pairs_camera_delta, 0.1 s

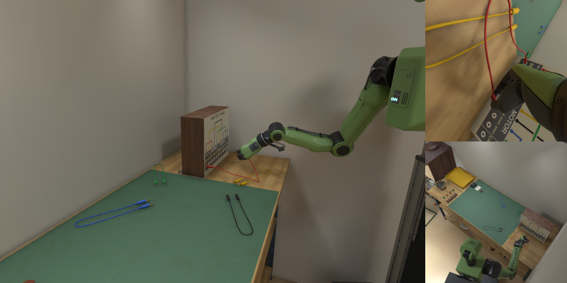R 139 69 1253, -37 23 90, -74 52 -43, 0, tips 12 35 124, 17 57 125, 7 44 66, -10 42 59. Base. Camera 478, 1 -96 -28

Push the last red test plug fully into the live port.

position x=-4 y=+1 z=-5 rotation rx=+1.5 ry=-1.0 rz=-1.9 grip=-1 thumb thumb_x=+1 thumb_y=+6 thumb_z=-2 index index_x=+1 index_y=-5 index_z=-2 ring ring_x=+0 ring_y=+0 ring_z=+0 | base forward=+0 left=+0 turn_left=+0.0
